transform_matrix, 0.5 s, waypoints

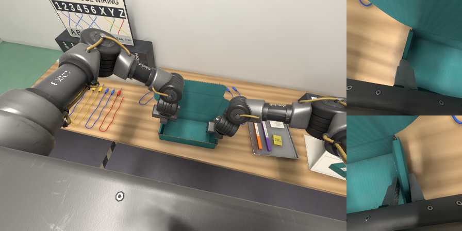R 492 -127 39, 32 3 -95, 1 -100 -3, 21. L 488 137 90, 24 18 -95, 6 -98 -17, 0. Base. Camera 114 14 743, 52 10 -85, 20 -98 0
right matrix: 0.946 0.009 0.323 0.492 -0.001 -1.000 0.031 -0.127 0.323 -0.029 -0.946 0.039; gripper: 0.021
left matrix: 0.968 0.060 0.243 0.488 0.015 -0.984 0.180 0.137 0.249 -0.171 -0.953 0.090; gripper: 0.000
base: 0.000 0.000 0.000

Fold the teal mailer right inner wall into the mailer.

right matrix: 0.956 0.015 0.291 0.487 0.015 -1.000 0.003 -0.134 0.291 0.001 -0.957 0.029; gripper: 0.010
left matrix: 0.969 0.059 0.239 0.489 0.016 -0.984 0.176 0.137 0.246 -0.167 -0.955 0.082
